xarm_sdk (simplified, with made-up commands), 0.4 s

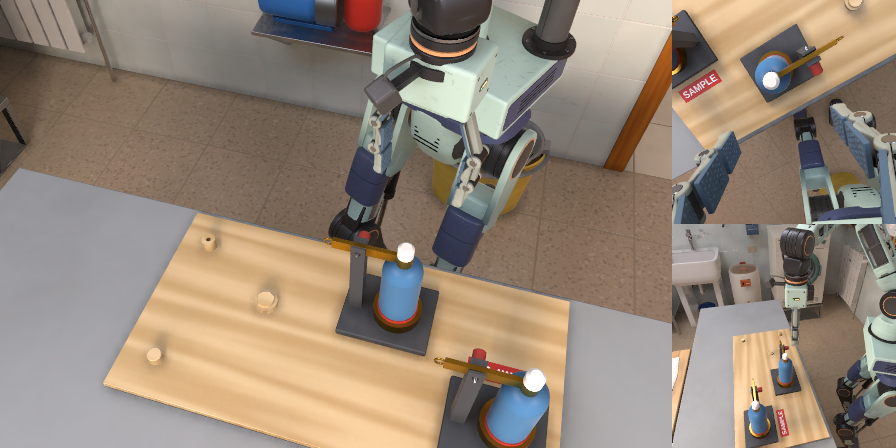R 385 200 1152, 0 0 -100, 18 -98 0, 90. Camera 820 450 1687, -46 -41 -79, -66 75 0
arm.set_servo_cartesian([385.3, 199.7, 1152.0, -179.9, 0.0, 10.3])
arm.set_gripper_position(555)

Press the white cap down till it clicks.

finish()
